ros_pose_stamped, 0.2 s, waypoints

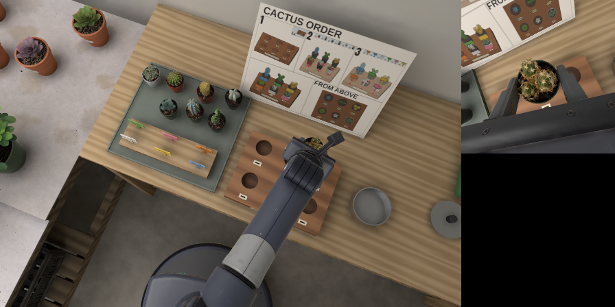R 566 -201 192, 55 -20 -81, -34 -94 0, 54. Base. Camera 279 -50 1048, 26 6 -96, 21 -98 0
pose: {position: {x: 0.5660, y: -0.2015, z: 0.1921}, orientation: {x: 0.938, y: -0.164, z: 0.301, w: 0.053}}
gripper: {position: 0.0544}
base: {forward: 0.0000, left: 0.0000, turn_left: 0.000}

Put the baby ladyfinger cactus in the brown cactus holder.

pose: {position: {x: 0.5566, y: -0.2498, z: 0.1687}, orientation: {x: 0.928, y: -0.213, z: 0.298, w: 0.069}}
gripper: {position: 0.0485}
base: {forward: 0.0002, left: -0.0003, turn_left: 0.000}
